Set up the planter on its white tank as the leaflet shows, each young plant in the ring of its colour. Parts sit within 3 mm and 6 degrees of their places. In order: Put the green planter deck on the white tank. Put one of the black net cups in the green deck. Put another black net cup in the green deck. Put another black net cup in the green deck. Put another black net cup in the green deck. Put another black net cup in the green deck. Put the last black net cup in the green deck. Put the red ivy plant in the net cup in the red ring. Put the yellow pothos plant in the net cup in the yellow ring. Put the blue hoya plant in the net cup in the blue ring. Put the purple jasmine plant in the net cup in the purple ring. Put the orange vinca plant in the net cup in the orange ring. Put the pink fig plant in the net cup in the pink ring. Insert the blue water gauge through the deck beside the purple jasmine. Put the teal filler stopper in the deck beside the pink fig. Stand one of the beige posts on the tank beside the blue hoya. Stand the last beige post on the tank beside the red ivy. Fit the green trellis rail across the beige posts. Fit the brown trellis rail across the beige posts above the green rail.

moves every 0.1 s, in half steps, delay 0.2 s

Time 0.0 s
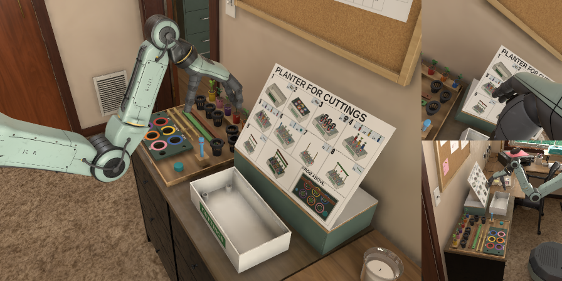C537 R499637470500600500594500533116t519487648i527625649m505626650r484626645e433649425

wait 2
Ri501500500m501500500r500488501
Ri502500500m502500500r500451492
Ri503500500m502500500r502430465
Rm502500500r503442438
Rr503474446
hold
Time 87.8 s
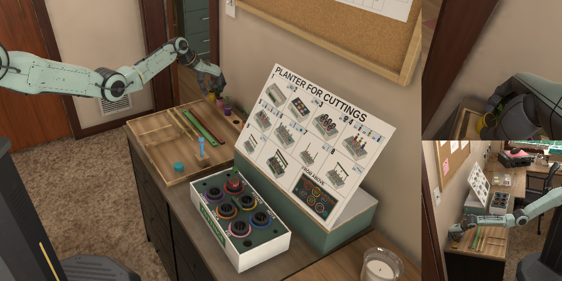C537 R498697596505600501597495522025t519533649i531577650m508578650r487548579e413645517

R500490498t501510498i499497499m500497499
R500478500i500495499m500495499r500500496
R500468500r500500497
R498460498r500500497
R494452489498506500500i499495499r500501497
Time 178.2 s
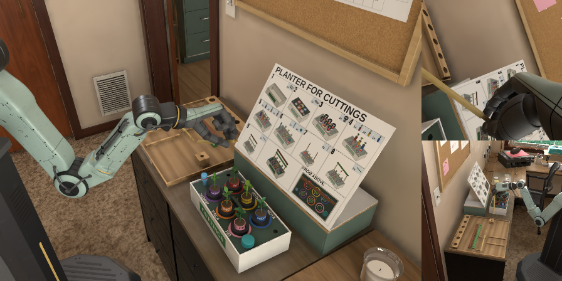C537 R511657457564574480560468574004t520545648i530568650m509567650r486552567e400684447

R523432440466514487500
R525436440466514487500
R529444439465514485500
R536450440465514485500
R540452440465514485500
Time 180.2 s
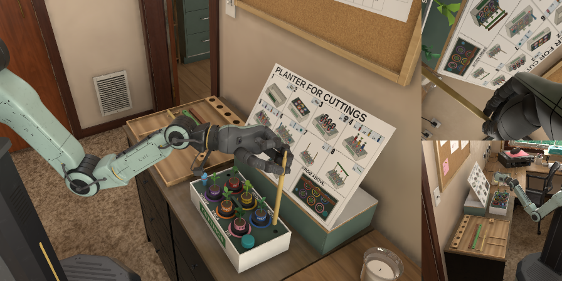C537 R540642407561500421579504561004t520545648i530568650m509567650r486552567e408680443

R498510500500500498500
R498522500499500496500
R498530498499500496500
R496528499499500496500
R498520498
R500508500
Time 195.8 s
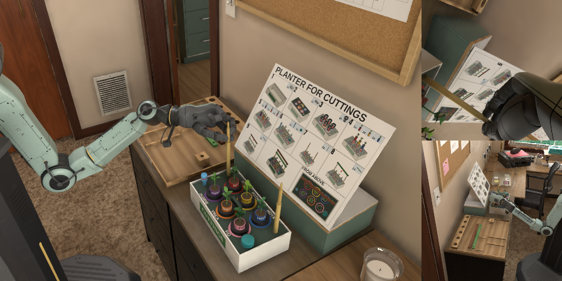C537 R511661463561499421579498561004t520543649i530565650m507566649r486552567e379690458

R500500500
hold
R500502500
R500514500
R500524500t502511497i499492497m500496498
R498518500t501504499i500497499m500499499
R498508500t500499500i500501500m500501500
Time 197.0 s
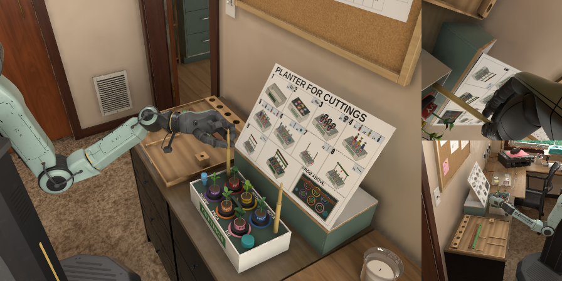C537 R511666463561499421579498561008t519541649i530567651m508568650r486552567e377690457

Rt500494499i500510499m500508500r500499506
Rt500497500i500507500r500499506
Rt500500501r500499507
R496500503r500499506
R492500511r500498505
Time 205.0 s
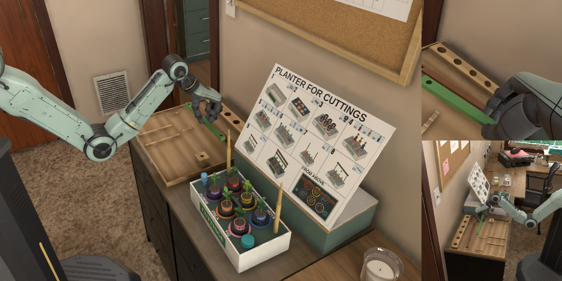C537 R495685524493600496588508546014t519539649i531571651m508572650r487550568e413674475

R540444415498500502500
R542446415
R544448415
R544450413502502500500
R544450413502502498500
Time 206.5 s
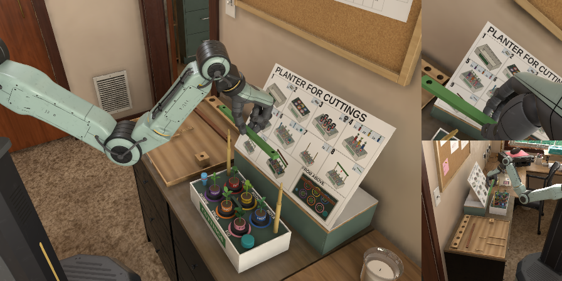C537 R527646450498600499589502545014t519539649i531571651m508572650r487552567e443648437

R502502431
R501502455
R501502480
R499500494
hold
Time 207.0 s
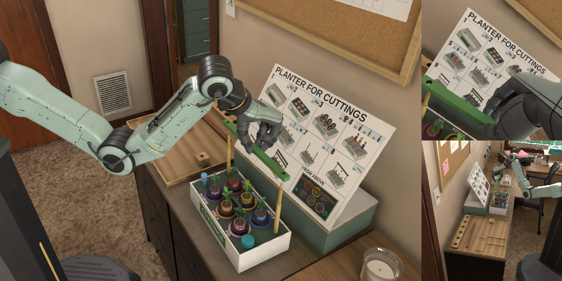C537 R528645430500600500589500546014t519539649i531571651m508572650r487552567e443646428

hold
R498508502504502497500
R498516502505504495500
R498520502
R498518500502500498500
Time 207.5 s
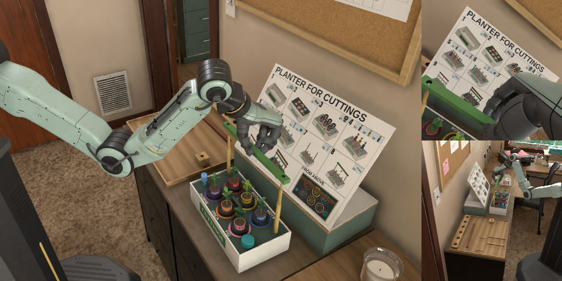C537 R528647430502600502590498545014t519539649i531571651m508572650r487552567e441648428

R498514498505500493500
R495510497506500489500
R491510495510500484500
R489510496511500480500
R489510496509500480500
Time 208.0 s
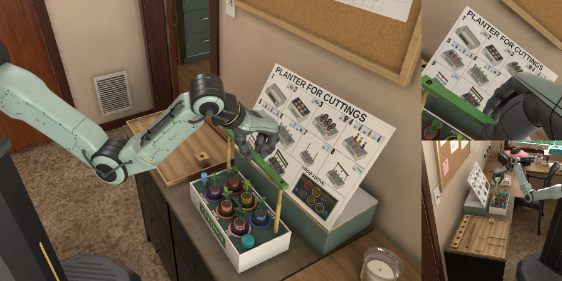C537 R527651430510599507589488544014t519539649i531571651m508572650r487552567e436655427

R493508497506500487500
R496508499505500493500
R500508500502500500500
R502506502497500507500
R505502503494500513500
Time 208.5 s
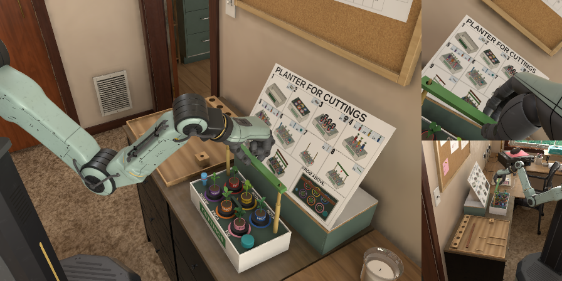C537 R526653430520597512587477543014t519539649i531571651m508572650r487552567e429661426

R507500505490500518500
R509502505491500520500
R509502503490500518500
R505502503492500513500
R502500502
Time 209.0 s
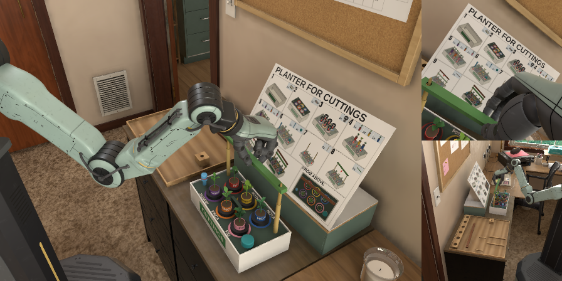C537 R528654430505600505589494544014t519539649i531571651m508572650r487552567e437654428

R500498500498500502500
hold
hold
R500488500506500501500
R502476500509500503500
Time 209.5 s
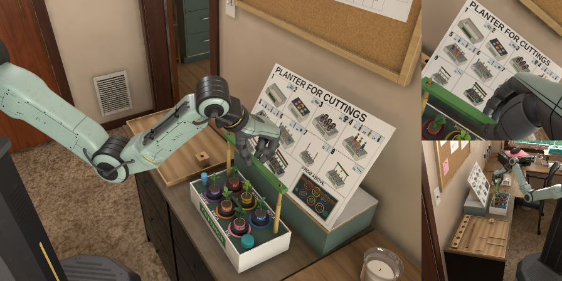C537 R528654430502600502590498544014t519539649i531571651m508572650r487552567e438652428

R502482500506500501500
R500494500
hold
hold
R498494502496500499500
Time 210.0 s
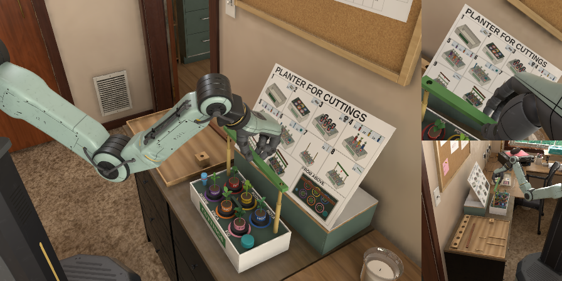C537 R528651431501600507590496544014t519539649i531571651m508572650r487552567e439650427

R498490502493500497500
R496496501497502492500
R492504499504500487500
R489508496509500480500
R489510494511500478500
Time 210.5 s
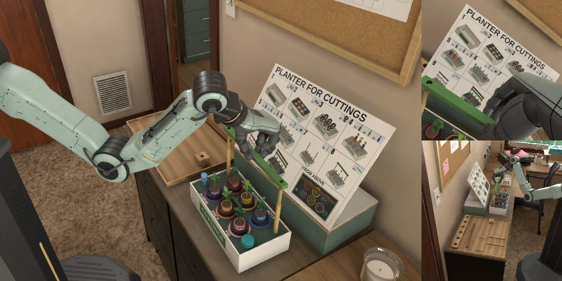C537 R527650431507600505589492544014t519539649i531571651m508572650r487552567e437653427

R491510495510500482500
R493506497506500489500
R498508498503500493500
R500508500502500500500
R502506502499500506500
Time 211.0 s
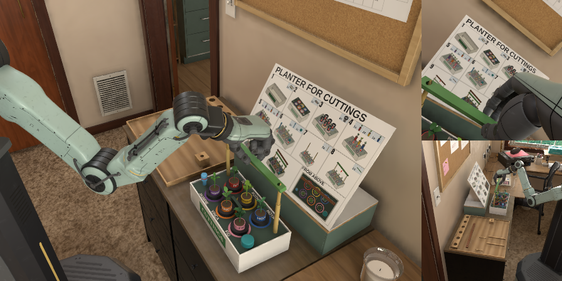C537 R526653430521597512587476543014t519539649i531571651m508572650r487552567e429661426

R505502503494500513500
R507502505490500518500
R509502505489500520500t503512497i499492497m500496499
R509502505490500518500
R505502503494500513500
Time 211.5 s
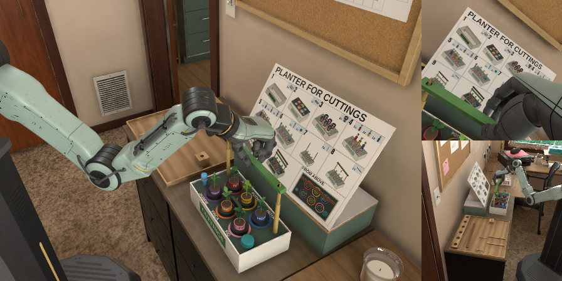C537 R527654430508599507589490544014t519539649i531571651m508572650r487552567e435656427

R502500500497500507500
R500498500498500502500
hold
hold
R502488500504500501500
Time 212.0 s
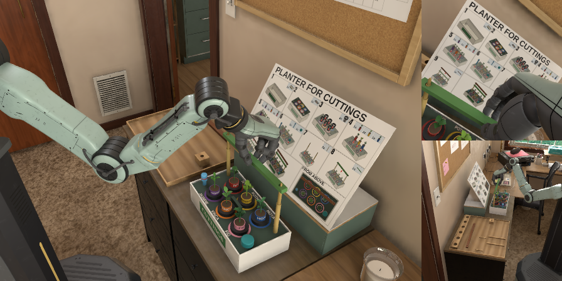C537 R528654431502600503590497544014t520539649i531571650m508572650r487552567e438653428

R504476499507502503500
R502480498505502503500
R500492498502500502500
hold
hold
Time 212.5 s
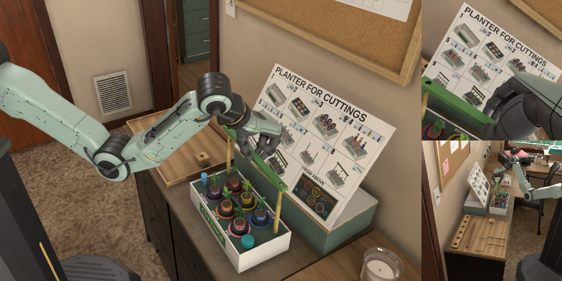C537 R528651431500600506590497543014t520539649i531571650m508572650r487552567e440650427

R498496500495500497500
R498492500493502495500
R496496501499502490500
R493504497504500487500
R491510493510500482500
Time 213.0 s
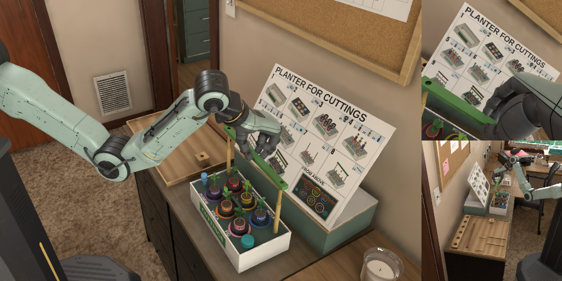C537 R528650430504600504590494543014t520539649i531571650m508572650r487552567e438652428

R489510494511500480500
R491508495510500482500
R494506499506500487500
R496508499503500493500
R500508500
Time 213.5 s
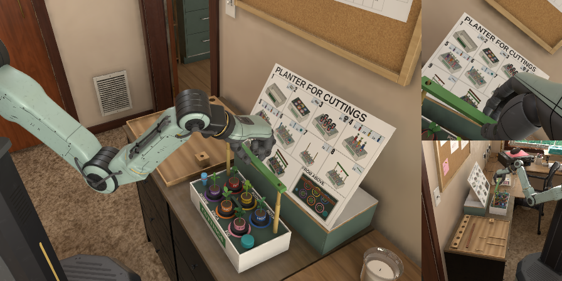C537 R526652430520597512588477541014t520539649i531571650m508572650r487552567e430661426

R504506501497500507500
R505504503494500513500
R507502505492500517500
R507502505491500520500
R507500505490500518500
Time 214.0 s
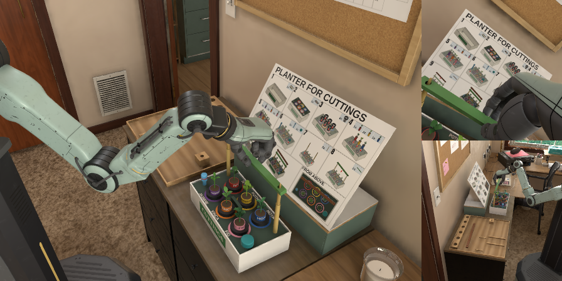C537 R527654430512599509590485542014t520539649i531571650m508572650r487552567e433658427

R507502503492500513500
R502500502495500507500
R500498500498500502500
Rt502512497m500495498
hold
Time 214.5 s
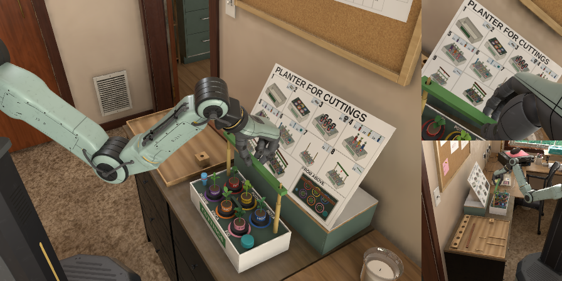C537 R528655430502600503590497543014t520539649i531571650m508572650r487552567e438653428

R500502500
R500514502
R500528502
R500538502
R500542502
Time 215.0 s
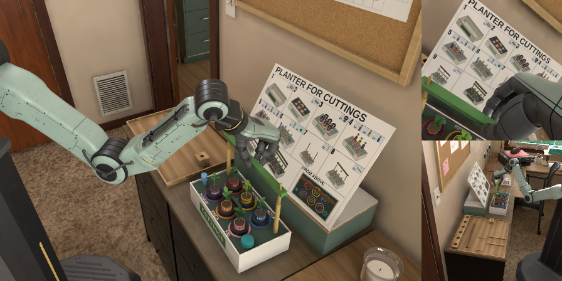C537 R528658430502600503590497543014t520539649i531571650m509572650r487552567e436655429

R500534502
R500520502t501509497i499495498m499496498
R500510500t500503499i500498499m500499499
R500504500t500499500i500501500m500501500
hold
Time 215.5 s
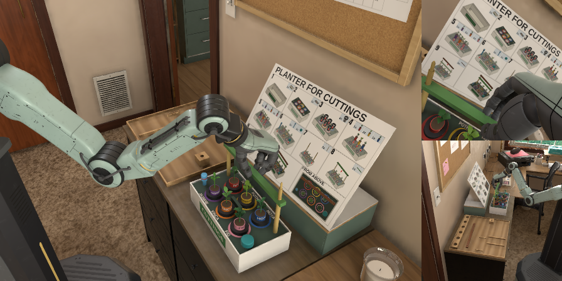C537 R528665431502600503590497543015t520538649i531571650m508572650r487552567e434658430

Rt500499500i500501500m500501500
Ri500501500m500501500
Rt500497500i500503500m500503500
Rt500495500i500507500m500505500r500498504
Rt500496500i499506500r500498506
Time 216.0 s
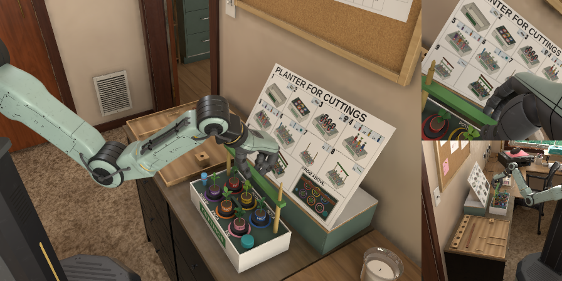C537 R528665431502600503590497543019t519536649i532573650m509575650r487552567e434658430

Rt500499500i499503500r500499506
R500492500r500499507
R498474500r500499506
R493464509r500498505
R485468524
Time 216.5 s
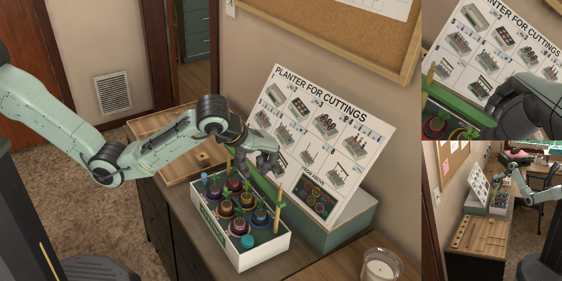C537 R528663431502600503590497543027t519533649i531579650m509579650r487549577e434657430

R473472549
R458472571498500500500
R450474588
R448480597
R452494600498498502500
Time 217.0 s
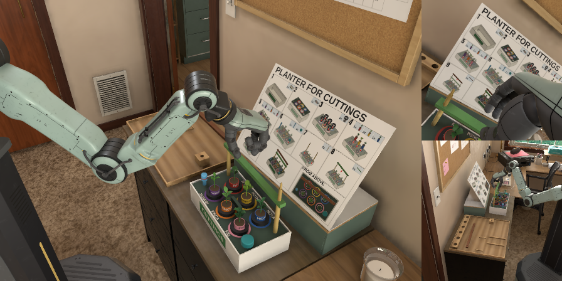C537 R519655446503600502590496542027t519533649i531579650m509579650r487548579e433660437

R459506603497496505500
R463516605497496507500
R469526604497496509500
R475536603497496509500
R481542600497498507500
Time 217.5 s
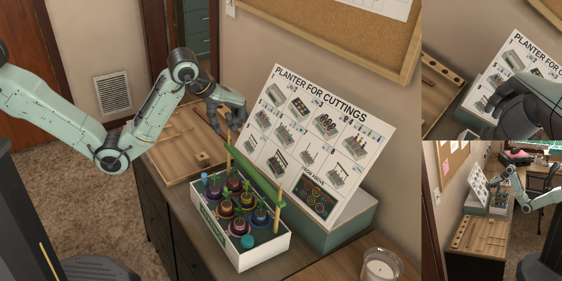C537 R508657474499600499589501545027t519533649i531579650m509579650r487548579e429665453

R484548599499498504500
R486552599499498504500
R488552597499496504500
R488552595
R486552595502498498500
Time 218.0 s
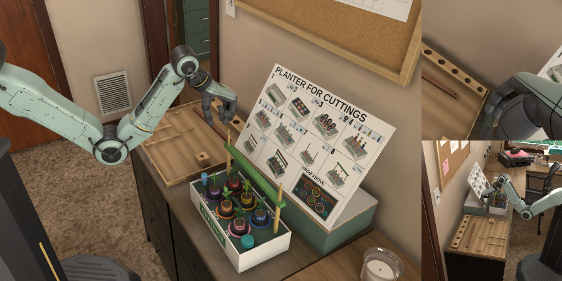C537 R503670501494600496588507547027t519533649i531579650m509579650r487548579e422669467

R486552597
R488554597503496495500
R488554597
R488554595503498495500
R488552597503498493500
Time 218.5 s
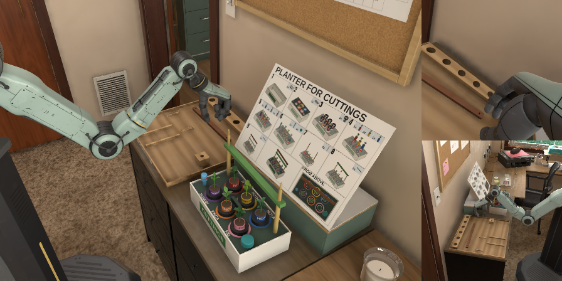C537 R499685528495600497587506549027t519533649i531579650m509579650r487548579e414672477

R490552593503498493500
R491550588503498495500
R493542574503498495500
R496528551503498495500
R496514529
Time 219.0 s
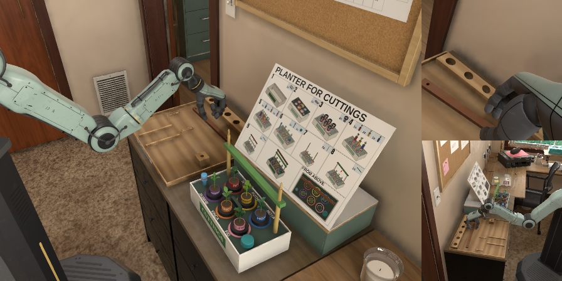C537 R497699552499600498586502551027t519533649i531579650m509579650r487548579e409672486

R499504510
hold
hold
hold
hold
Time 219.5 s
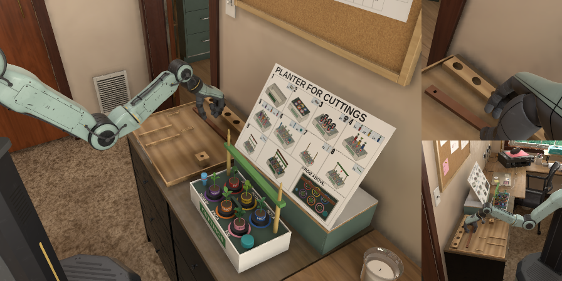C537 R496701556500600499586501551027t519533649i531579650m509579650r487548579e408672487

R500516500
R500532500
R500538498
R500530500502500498500t500503500i500498500m500497500
R500518500t500506500i500494500m500494500
Rt500506500
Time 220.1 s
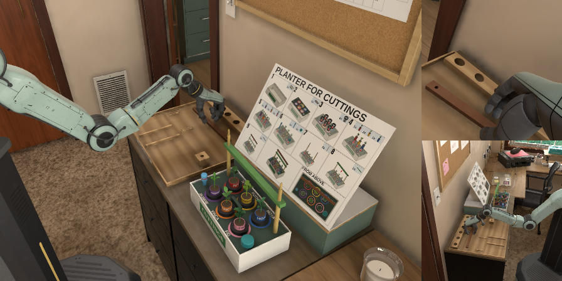C537 R496707556500600500586500551027t519533649i531579650m509579650r487548579e407673486

R500502500t500506500i500494500m500494500
Rt500501500i500494500m500494500
Rt500504499i500498499m499498499
Rt501509497i499497498m499497497r500501498
Rt501514496i499496498m499496497r500500496
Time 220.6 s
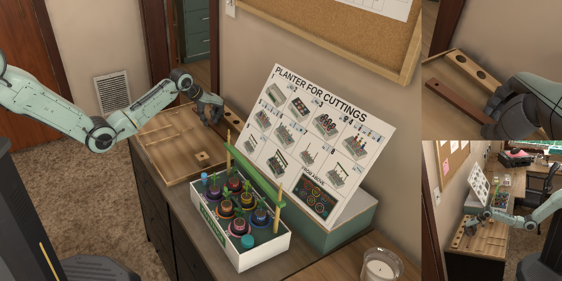C537 R496709556501600500586499551015t519538650i531571651m509572651r487548579e407674485

hold
R500498500i499494498m500494498r500500497
R500484500r500500497
R502468498r500500497
R502452486498504500500r500501497
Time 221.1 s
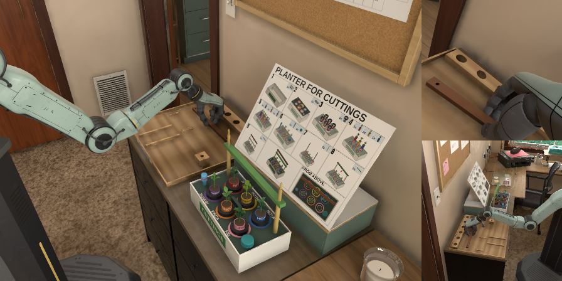C537 R496709556500600500586500551014t519540649i531572650m508572650r487548575e407674485

R502444469496508501500r500501497
R502438445496508501500
R503434425496508503500r500501497
R507436412494508503500
R510440405494508503500
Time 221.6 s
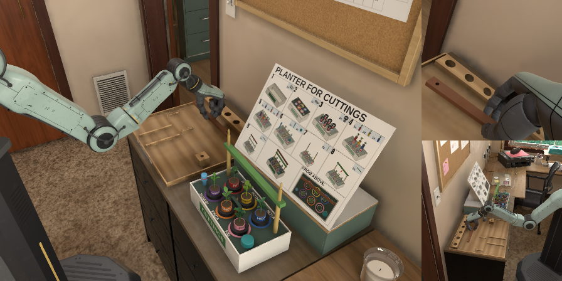C537 R497694547501600498588500547014t519540649i530572650m508572650r487549570e409673483

R512444405496508503500r500502499
R516444407
R522444406496502503500
R528446405498502502500
R533450406
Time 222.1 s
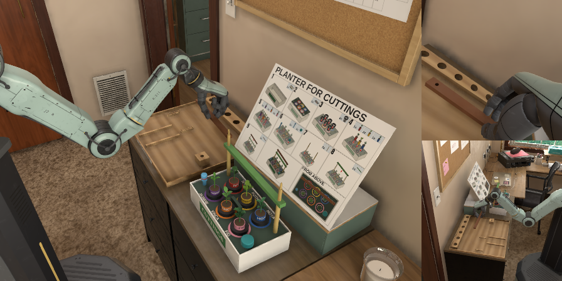C537 R501678521500600496591502541014t519540649i530572650m508572650r487552568e415672476

R536450406
R537452408500498502500
R539452407
R539454407500498502500
R539454407502498500500
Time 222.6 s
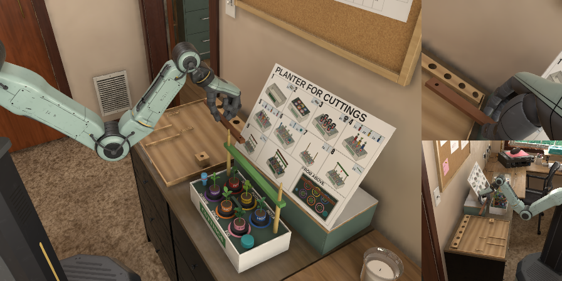C537 R510664495499600496591503542014t519540649i530572650m508572650r487552568e427665465

R538454405502498500500
R536454406502498500500
R530456404
R526460401502498498500
R521466398
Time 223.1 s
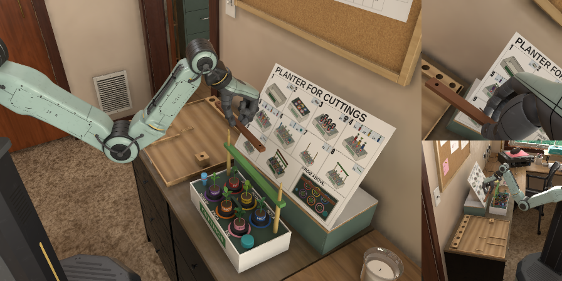C537 R521652470498600498590502543014t519540649i530572650m508572650r487552568e439655450

R517472394502498498500
R511484397502498498500
R506494406502498498500
R502500431502498498500
R501502455500498498500
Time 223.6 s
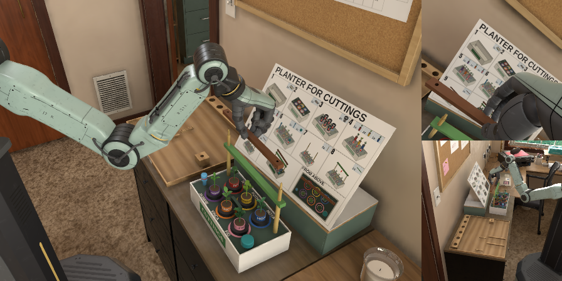C537 R526645442500600500589500545014t519540649i530572650m508572650r487552568e442648433

R501502478
hold
hold
hold
R498506502498500502500
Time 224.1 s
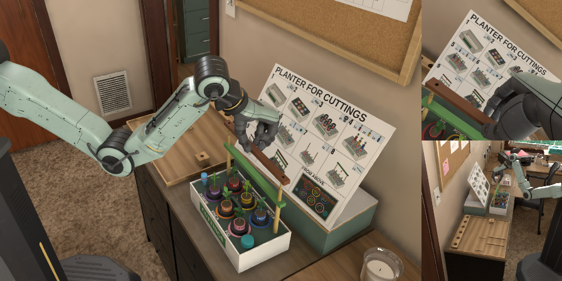C537 R527645433501600500589499546014t519540649i530572650m508572650r487552568e442648429

R496514503499500504500
R498518502
R500518500
R500512500
hold
